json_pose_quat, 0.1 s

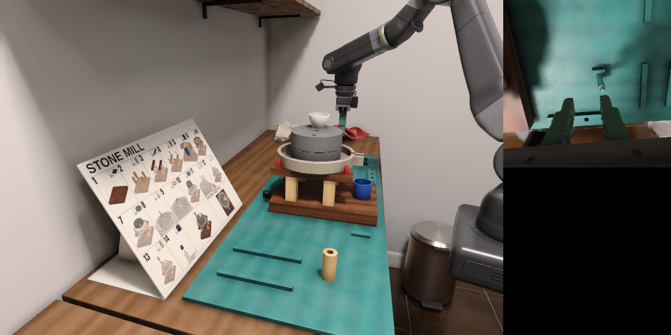R 554 -244 980, 0 1 -100, 26 -97 -1, 29. Camera 206 862 1258, 52 -78 -35, -84 -55 -2
{"arm": {"position": [0.554, -0.244, 0.980], "rotation": [0.004, -0.992, -0.129, 0.001], "gripper": 0.029}}

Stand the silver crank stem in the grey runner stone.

{"arm": {"position": [0.553, -0.265, 0.950], "rotation": [-0.001, -0.992, -0.128, 0.000]}}
